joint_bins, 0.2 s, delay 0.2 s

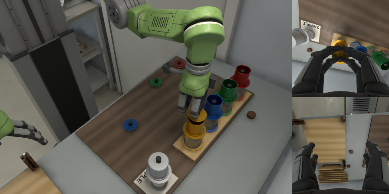R joints 22 -42 66 90 114 155 2, 344 -305 214, 0 0 -100, 0 100 0, 126, tips 18 -74 147, 18 74 147, -18 74 147, -18 -74 147. L joints -9 15 32 63 126 140 62, 565 119 192, 0 0 -100, -28 96 0, 0, tips 18 9 145, 18 -6 144, -18 -12 147, -18 13 147. Torso joints 845. Base. Camera 786 -260 702, -50 46 -73, 72 70 -5

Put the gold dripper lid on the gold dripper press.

128 128 128 128 128 128 128 255 128 128 128 128 128 128 128 128 128 128 128 128 128 130 122 128 134 120 134 1 128 128 128 128 128 128 128 128 128 128 128 128 128 128 128 128
